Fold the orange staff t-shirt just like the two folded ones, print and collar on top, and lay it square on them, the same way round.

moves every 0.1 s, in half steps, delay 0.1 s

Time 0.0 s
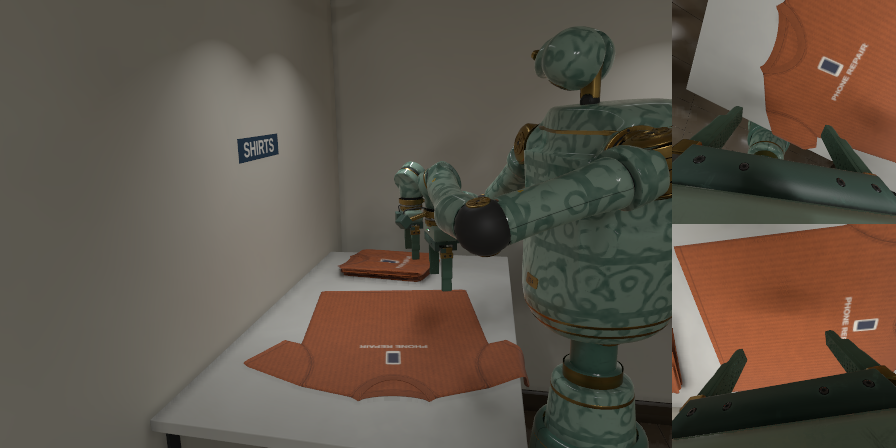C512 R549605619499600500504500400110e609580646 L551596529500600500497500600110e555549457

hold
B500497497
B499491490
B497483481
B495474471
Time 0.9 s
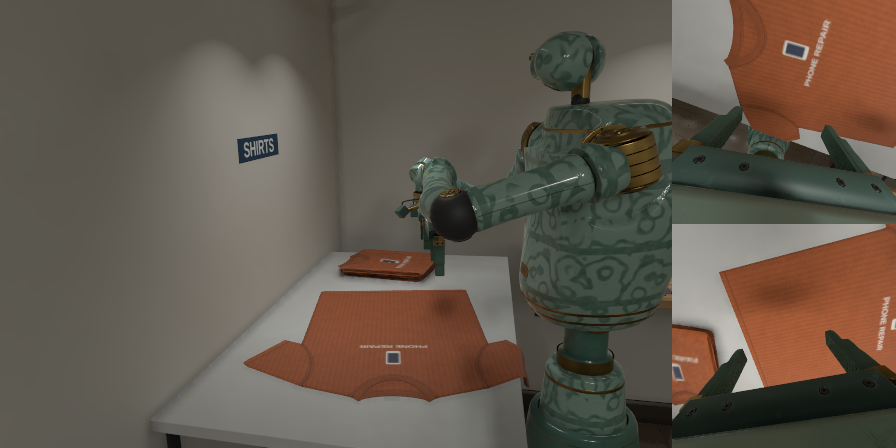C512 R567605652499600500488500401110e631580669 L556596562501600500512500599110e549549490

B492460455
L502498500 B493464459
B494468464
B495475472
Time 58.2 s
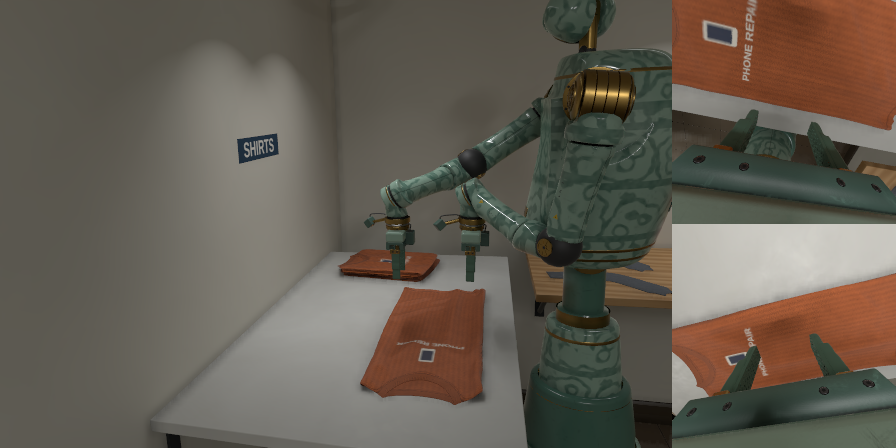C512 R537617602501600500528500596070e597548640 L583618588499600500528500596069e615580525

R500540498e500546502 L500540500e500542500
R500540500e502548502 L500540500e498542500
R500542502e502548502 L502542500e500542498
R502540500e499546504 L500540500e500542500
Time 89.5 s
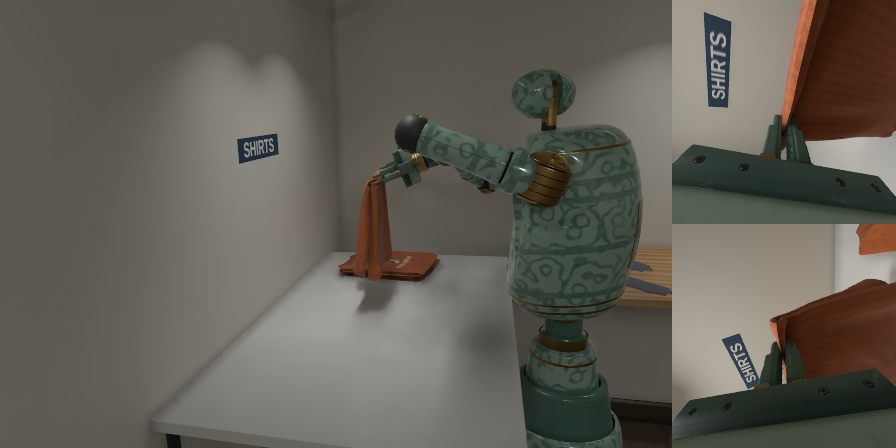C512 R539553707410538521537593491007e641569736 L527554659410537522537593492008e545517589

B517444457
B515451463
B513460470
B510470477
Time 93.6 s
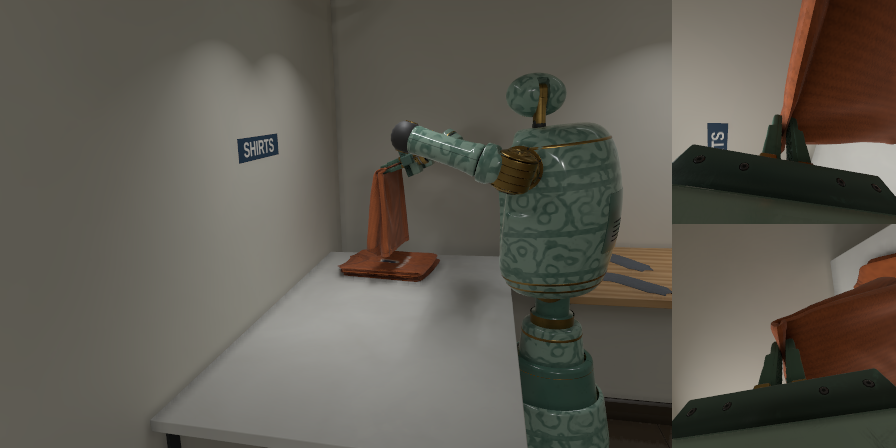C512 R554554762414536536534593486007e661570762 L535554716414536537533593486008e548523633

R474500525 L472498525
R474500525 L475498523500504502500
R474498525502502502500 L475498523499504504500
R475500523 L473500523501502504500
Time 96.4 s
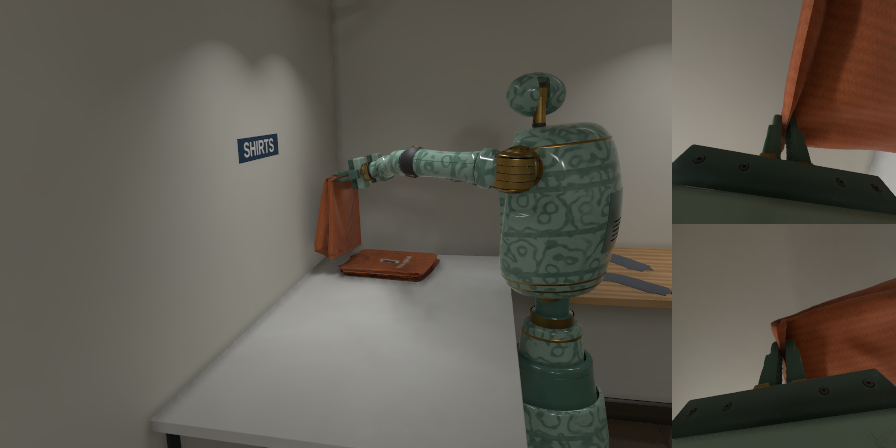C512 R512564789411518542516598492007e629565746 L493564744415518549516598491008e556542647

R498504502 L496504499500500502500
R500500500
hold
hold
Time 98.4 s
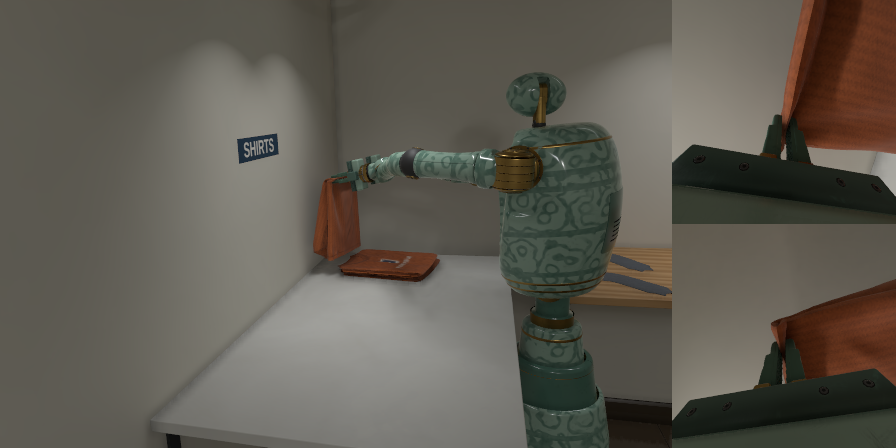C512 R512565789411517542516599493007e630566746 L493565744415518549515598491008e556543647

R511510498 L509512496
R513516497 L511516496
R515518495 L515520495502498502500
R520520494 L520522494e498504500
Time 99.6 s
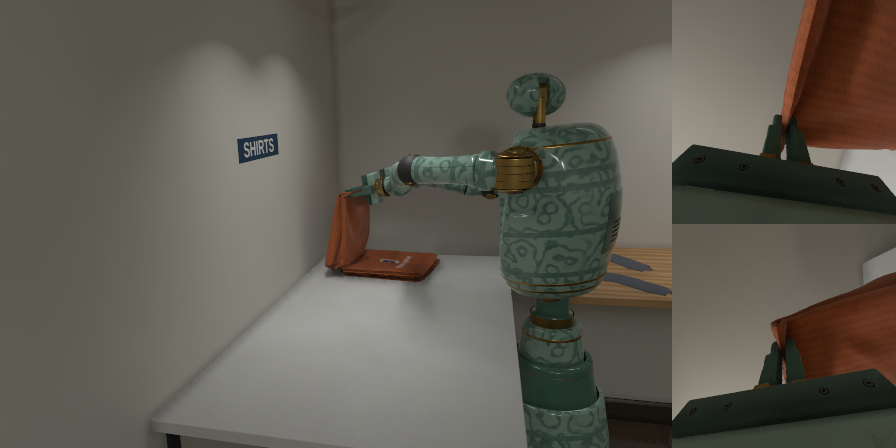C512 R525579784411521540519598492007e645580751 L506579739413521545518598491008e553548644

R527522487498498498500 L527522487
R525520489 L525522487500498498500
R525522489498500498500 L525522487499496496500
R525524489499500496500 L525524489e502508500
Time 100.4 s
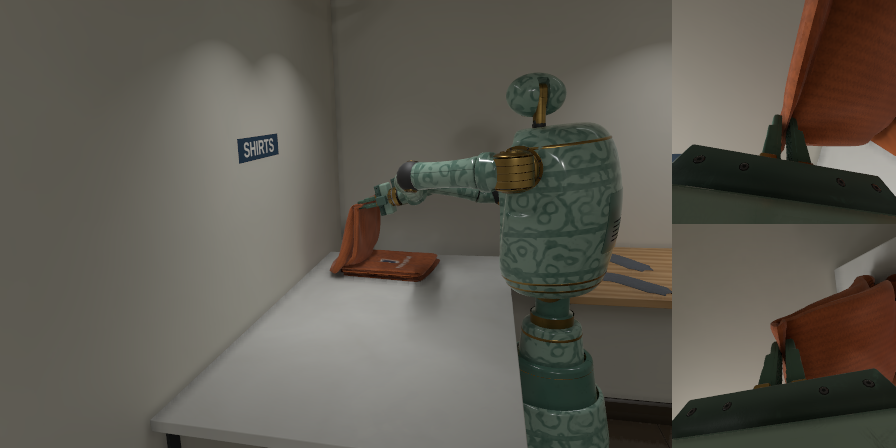C512 R536590780411525538523597490007e657588752 L517590734413525541523597490008e553553644

R525524489499500496500 L525524489498496498500
R525522489 L525524489498498498500
R525524489498500498500 L525526487498498498500
R525524489498500498500 L525524487498498498500
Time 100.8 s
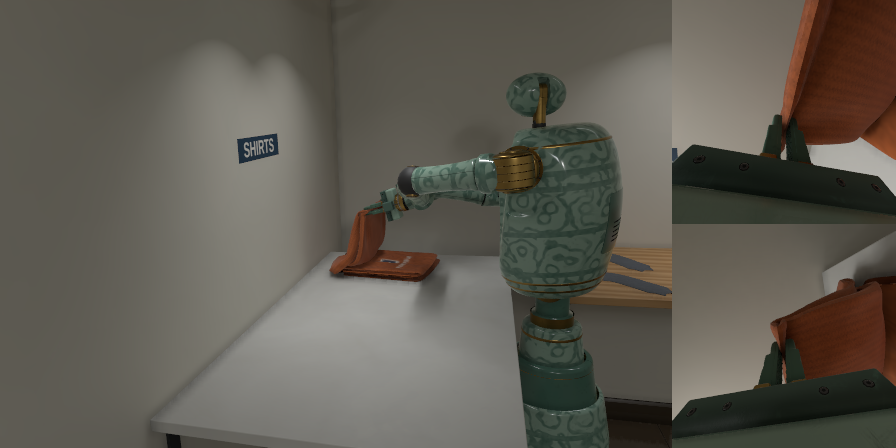C512 R542595777412528538526596489007e662591751 L523595732412528539525596489008e554557644

R525522489498498498500 L525524489499498496500
R525524489 L525524489e505512503
R525524489499500496500 L525524489498496498500
R525524489 L525524489
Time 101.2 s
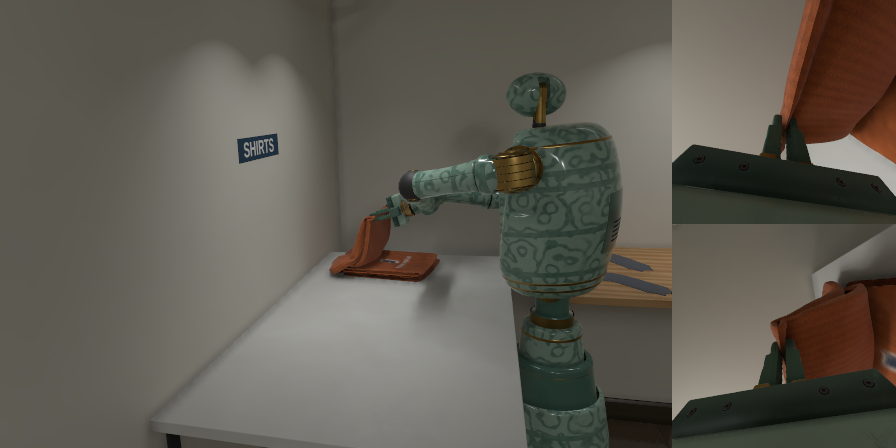C512 R547601775412530537528595488007e668593751 L528601730412530538528595489008e555560644

R525524489498500498500 L525524489498498498500
R525524489498500498500 L525526489499498496500
R525526489499500496500 L525524489499498496500
R523524488499498496500 L525524489499500496500
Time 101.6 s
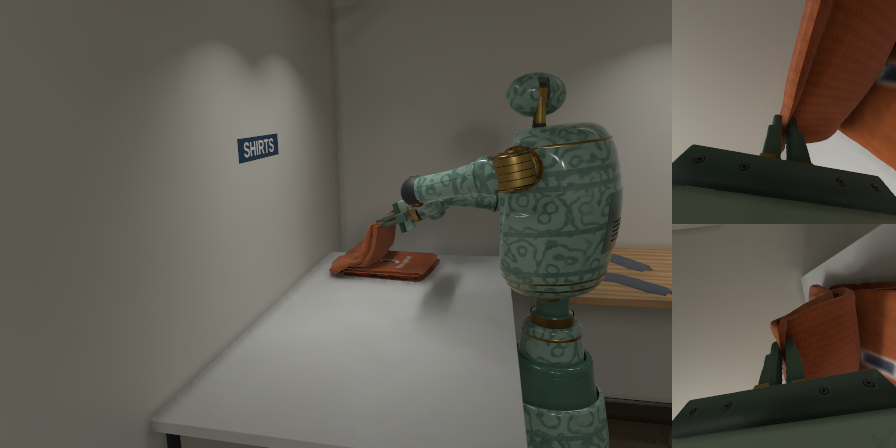C512 R552606773413533536530595487007e673595750 L533607728413533536531594488008e556564644

R525524489499500496500 L525526489499500496500
R525526489499500496500 L523526488498500498500
R524526491499500496500 L525526489496500497500e506512501
R524524491499500496500 L525524489497500495500e505510503
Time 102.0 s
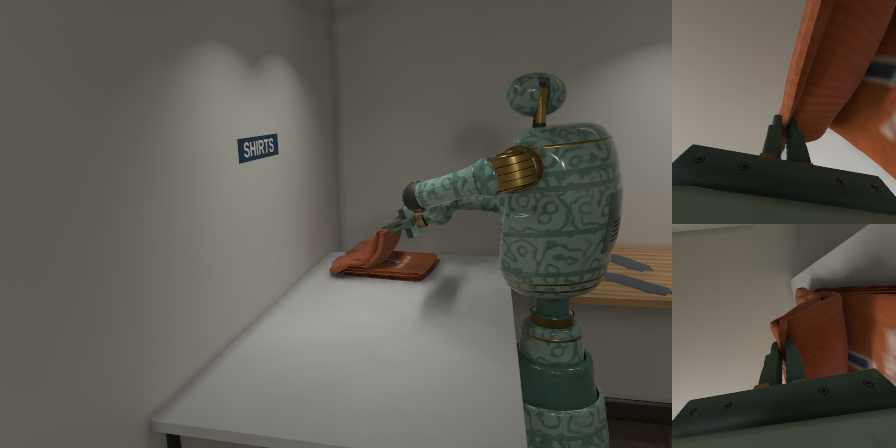C512 R558612770414536536533593487007e678596749 L539613725414536536533593487008e557568644

R525524489499500496500 L525524489499498496500
R525526489497500495500 L525526489499500496500
R523526488 L524526491499500496500
R522524490499500496500 L523524488497500495500
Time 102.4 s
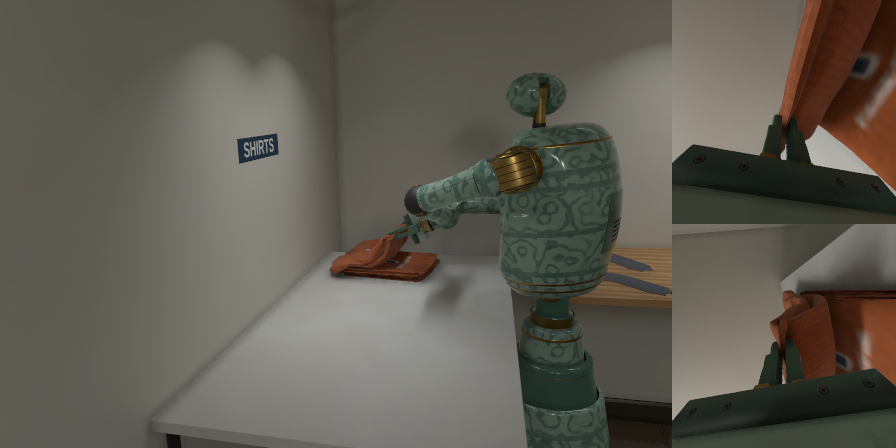C512 R563618768415539535536592485007e682598748 L544618723415539535536592486008e559572643

R524526491499500496500 L525526489497500495500
R525526489499500496500 L523526488499500496500
R525526489497500495500 L525526489499500496500
R525524489497500495500 L523524488499500496500
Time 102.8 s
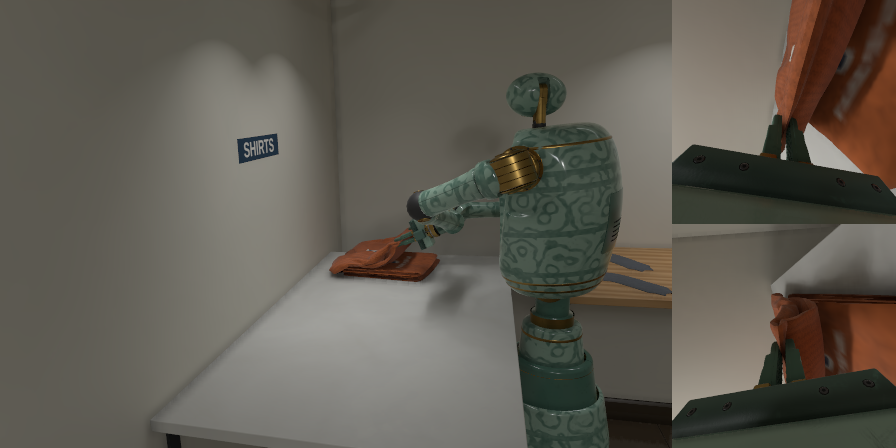C512 R568624766416542535539591484007e687598747 L549624721416542535539591485008e561576643

R525526489499500496500 L525526489497500495500e510512502
R525526489499500496500 L525526489497500495500e510510502
R524524491497500495500 L525526489499498496500e510514500
R525526489497500493500 L525526489499500494500
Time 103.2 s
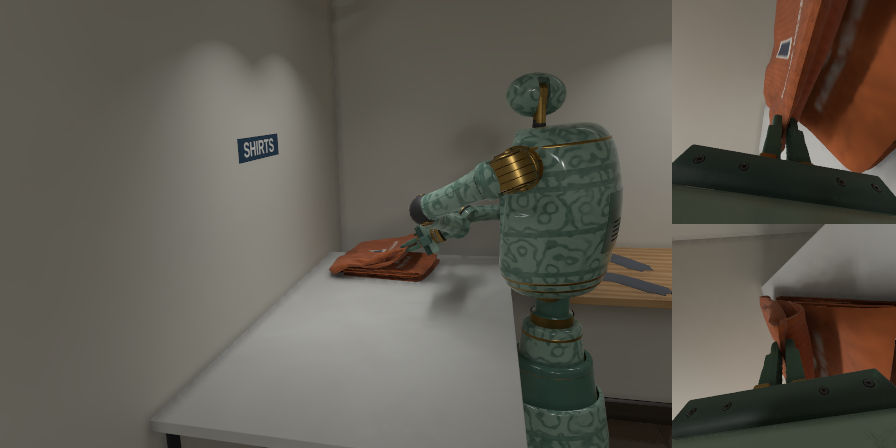C512 R574630764418546534542589483007e691599746 L555630718418545534542589483008e563579643

R525526489497500493500 L524526491497500493500
R525526489497500493500 L525526489497500493500
R525524489 L527524489497500493500
R524522491499500496500 L522522490497500495500
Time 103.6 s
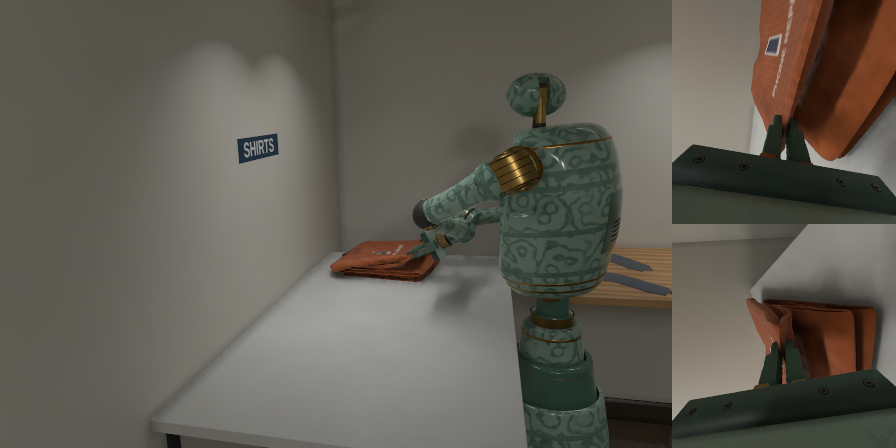C512 R579636761420550533546587481007e695599745 L560636716420550533546587482008e565583643

R522518492499500496500 L520518490
R518516491499500496500 L516514491498500498500
R514512493498500498500 L516512493
R511508496 L511508494500500498500
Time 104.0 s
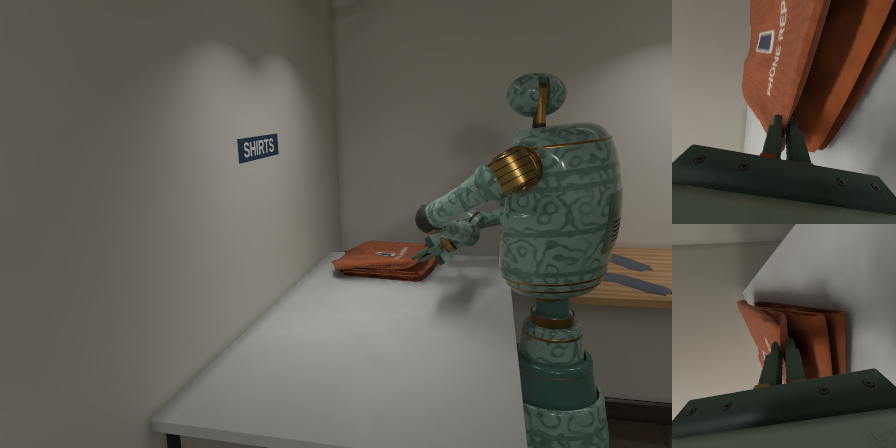C512 R583639760421552533548585480007e698599744 L564640715421552533548586481008e567585642

R509504498 L509506498500500498500
R505500497500500498500
L502500498
R500500500
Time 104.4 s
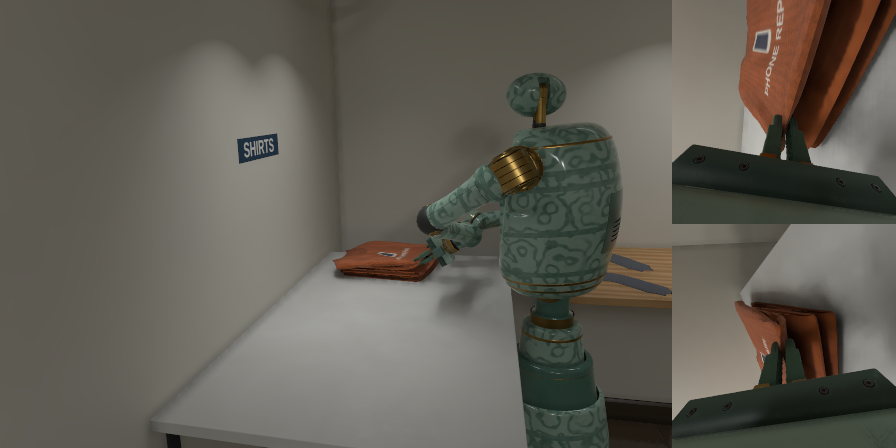C512 R584640759421553533549585480007e699599744 L565640714421552533549585481008e567586642

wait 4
L500500500
hold
hold
R502502498 L505502497498500500500
R504506499498500500500 L507506495
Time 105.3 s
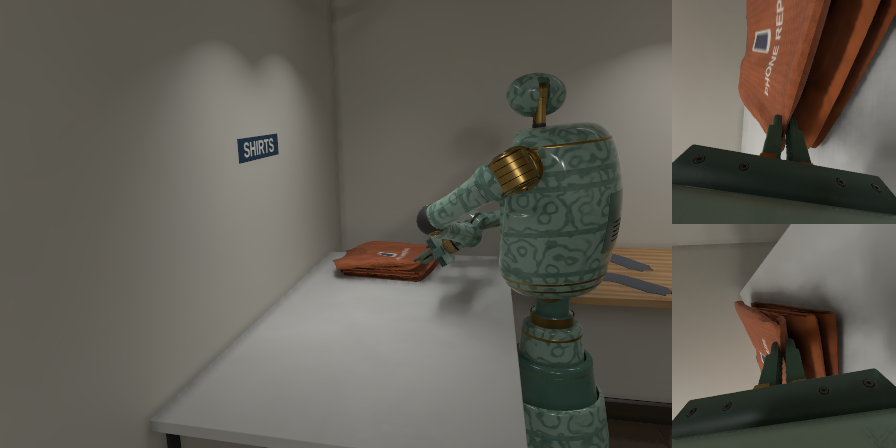C512 R584640759422553533549585480007e699599744 L565641714421552533549585481008e567586642

R507506497 L507508495498500498500
R507506497500498502515 L507506495498500500514
hold
R502500498500500500500 L502500498
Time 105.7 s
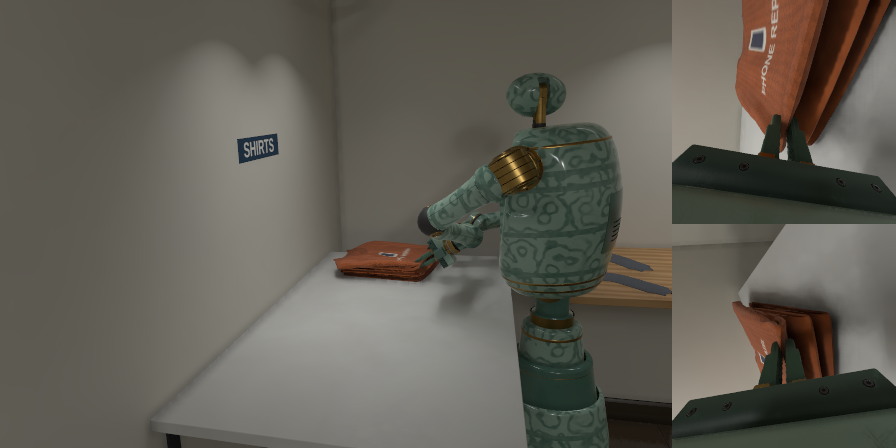C512 R585642759421552532548585480021e700599744 L566642714421553532549585479021e568587642

hold
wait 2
L502500498
R507500497 L507500497
R513500495 L513500495
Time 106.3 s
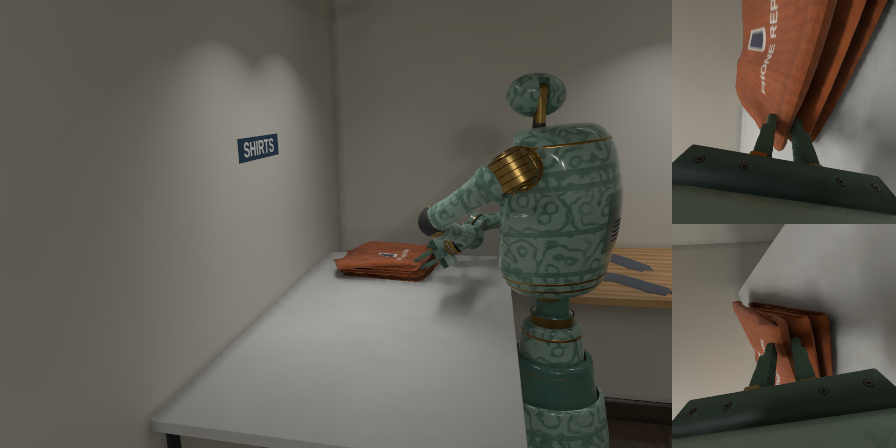C512 R585642759421553532549585480022e700599744 L566642713421553532549585479021e568587642

R520498492 L522498492e506504501
R525498489 L527498489e506506501
R527498487 L529498488e509510498
R531498488 L529498488
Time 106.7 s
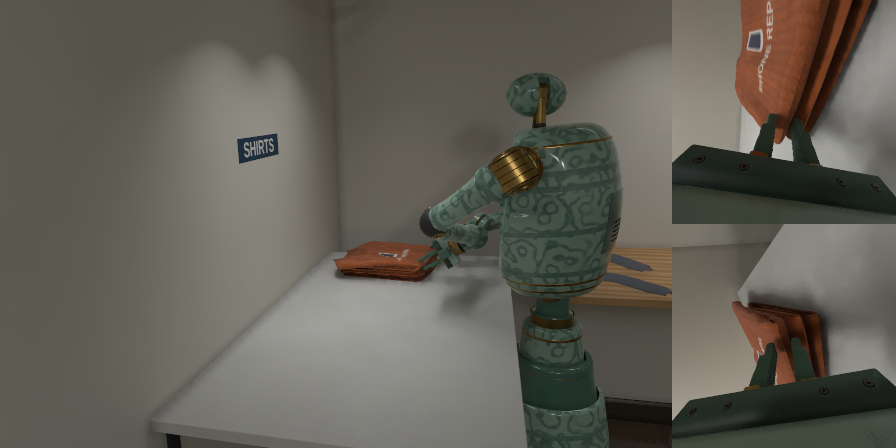C512 R590642757421553532549585480022e705598743 L571642712422553532549585479022e570589642

R531494486 L531494486
R532492484500500500504 L533492486500500498504
R531486488500500498500 L531486486
R529478490499500496514 L528480485498498498510
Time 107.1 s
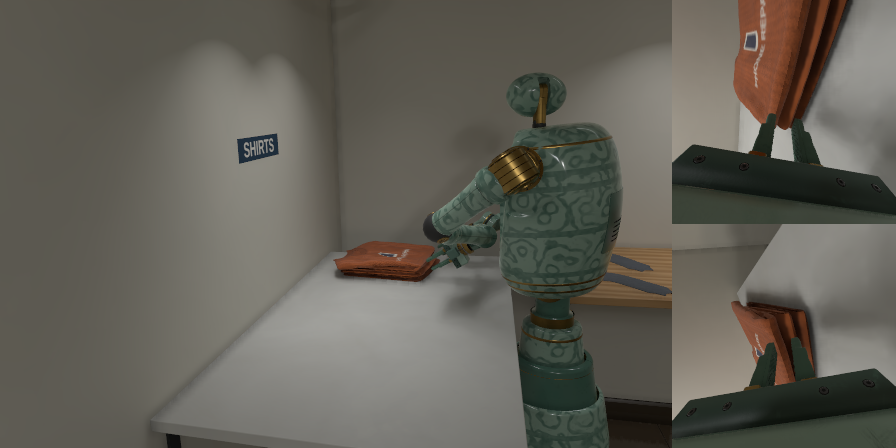C512 R597640754421553532549585480026e711595743 L578641709422554532550584479026e573593640

R521466496497500493500 L517466487499498496500
R513454505498500491516 L507454487497500493516e488502487
R503444513496500491500 L493442484496500491500e478498485
R492436517494500489516 L481436484494500489516e475498481
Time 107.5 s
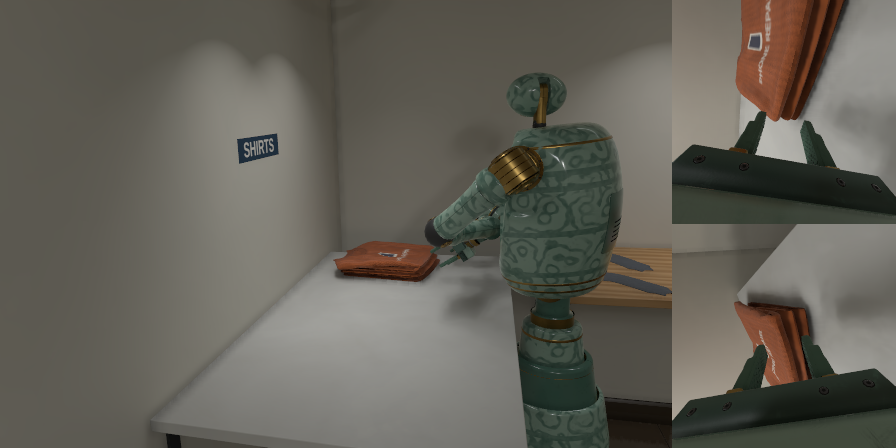C512 R601632754424557531553582478052e713586749 L581633706425558531554581478052e571594637

R481434523495500487500 L467434489495500487500e471494480
R472434527495500487516 L456434493496498489516e471486484
R463434529495500487500 L449436498496498489500
R461434533495500487516 L447436499494500489516
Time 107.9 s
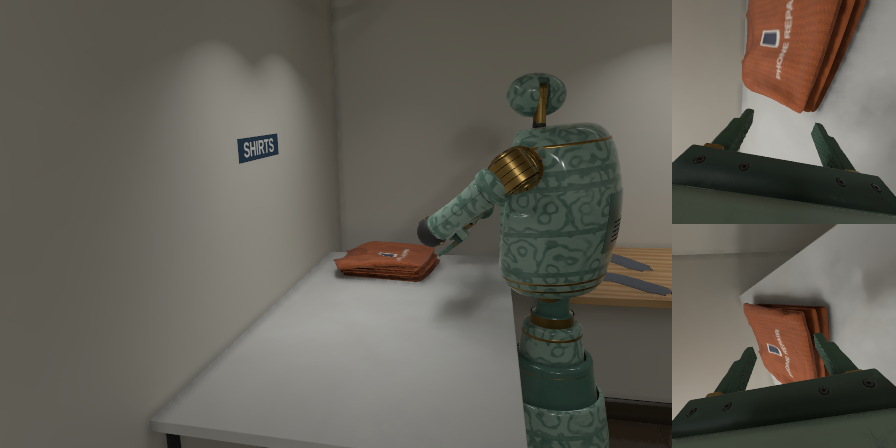C512 R596618759430566528561575475084e705580756 L574618704431566529561575475084e564591633

R457436532494500489500 L443436499494500489500e456456495
R457438532494500489510 L441440498494498489510e441426498
R457440532495502487500 L443440501494498489500e439410498
R459442532495502487500 L445442501495500487500e447410491
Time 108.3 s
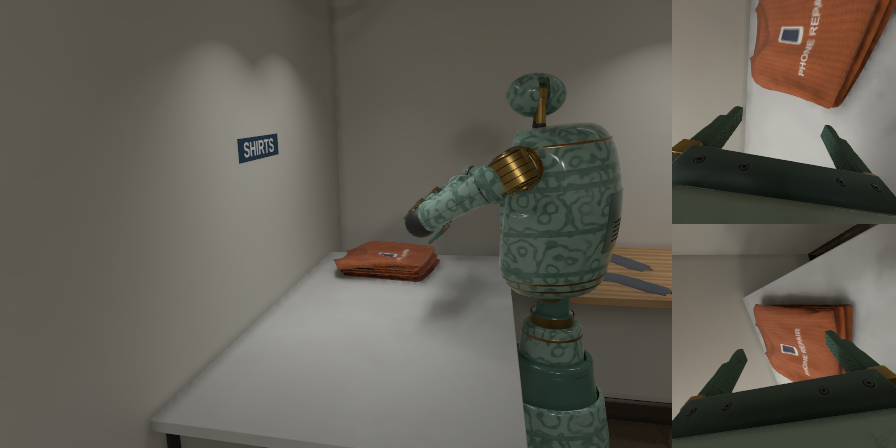C512 R587604767437573525568568472110e690578761 L561605704437574525568568472110e552577632

R460446527494500489500 L449446500495500487500e460424488
R463450523496500489500 L455450501496500489500
R472462519498500491500 L465460501498500491500
R483476513497500495500 L477476501497500493500
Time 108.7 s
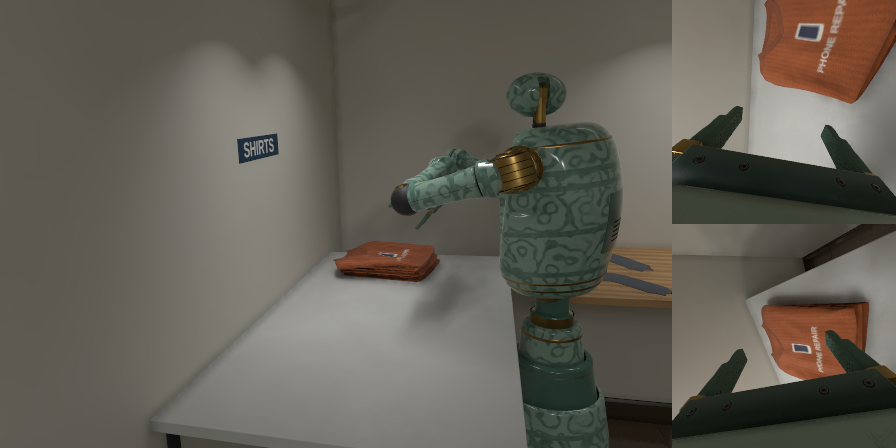C512 R578593773444580523574560470110e676573763 L551593704444580523574560470110e546565630

R493488505 L489488502
hold
hold
L500500498
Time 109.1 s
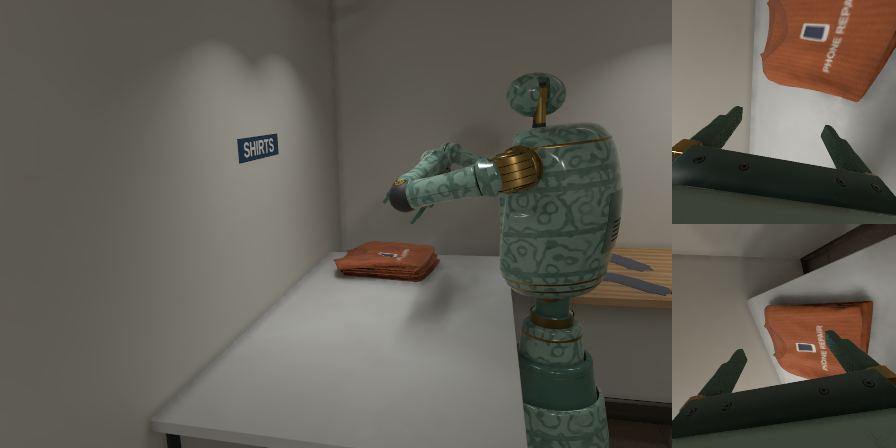C512 R577591774445581522575559469110e675573763 L548591704446581522575558469110e546564630

hold
hold
L496502499502502502500
L490508500502504502496
L482512500502506502500
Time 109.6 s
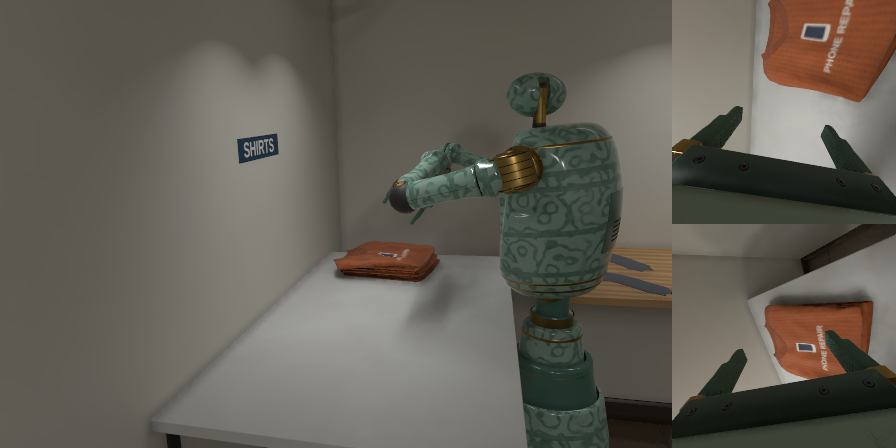C512 R577591774445581522575559469110e675573763 L547592704446581523574559468108e546566629

L475514501503510505493
L471520500505512507500
L467524501507514507496
L465524501507516507500
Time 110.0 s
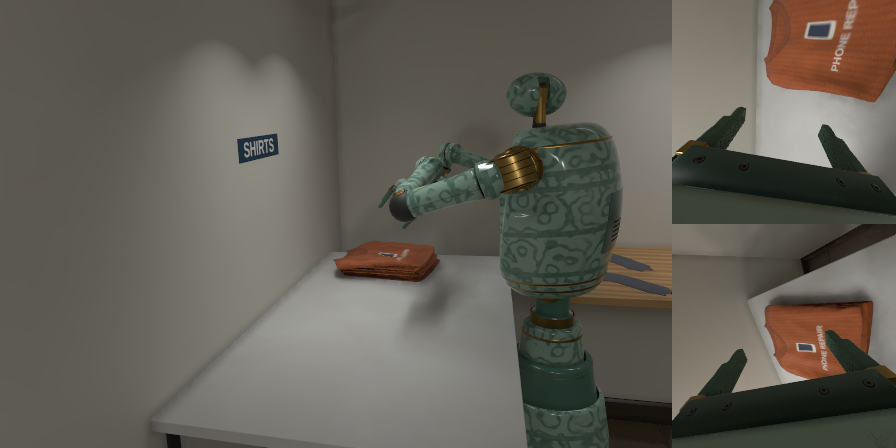C512 R577591774445581522575559469110e675573763 L541597705445578530569563464097e545572623

L463524501507516507496
L465526501507516507500
L465526501505514507496
L465526501505514507500
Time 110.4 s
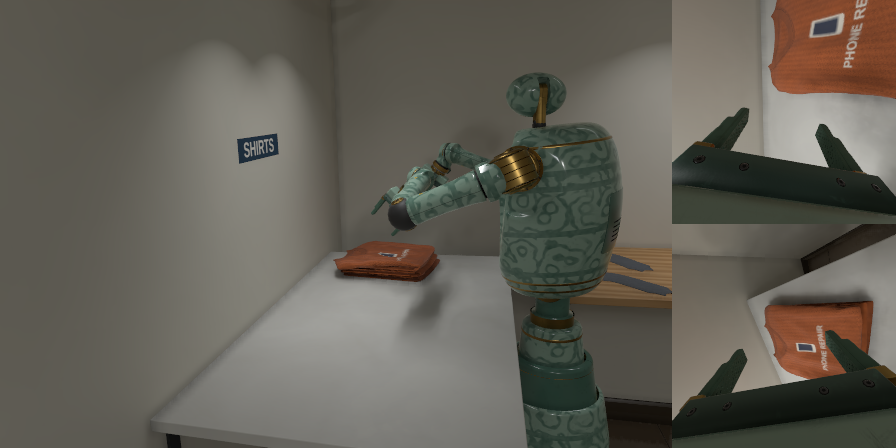C512 R577591774445581522575559469110e675573763 L533603705445573540561568459089e543576615

L465526501507516507496
L465526499507516507500
L465526499507516507496
L465526501507516507500
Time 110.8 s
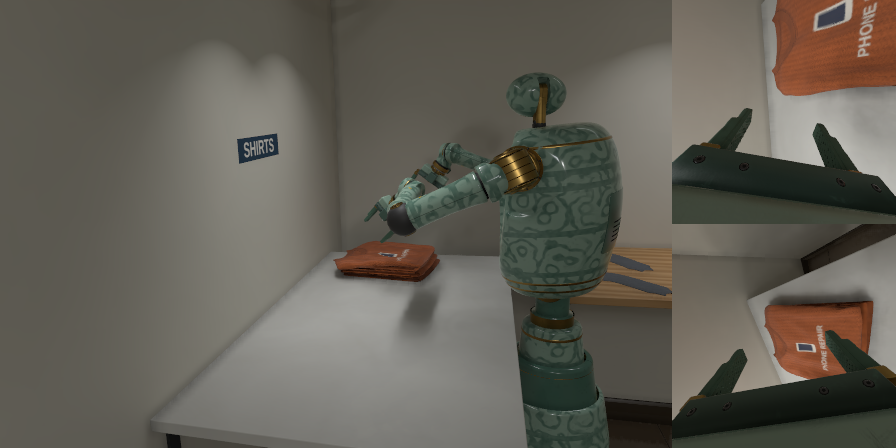C512 R577591774445581522575559469110e675573763 L525609705446568549551573456081e541577607

L465524501505514505496
L465524501505514505500
L465526501507516507496
L467530501507516507500
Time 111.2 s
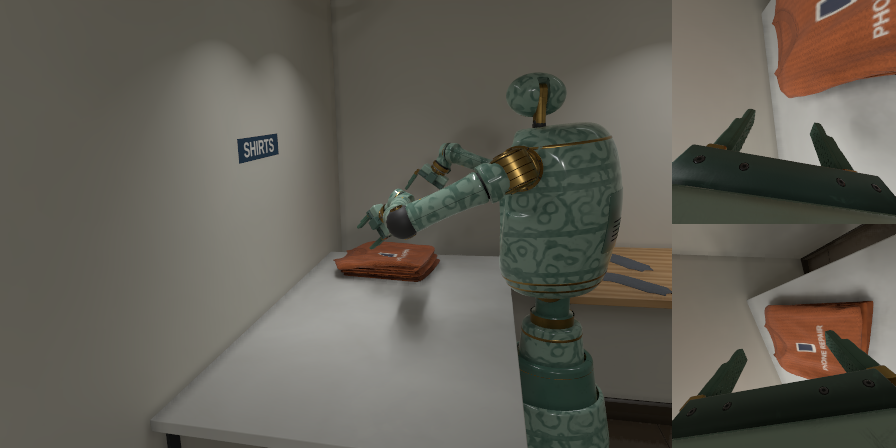C512 R577591774445581522575559469110e675573763 L517614706448563558542578453073e541578602

L473532505507514506496
L476534509505514503500
L479538514505516503496
L481540514507516504500
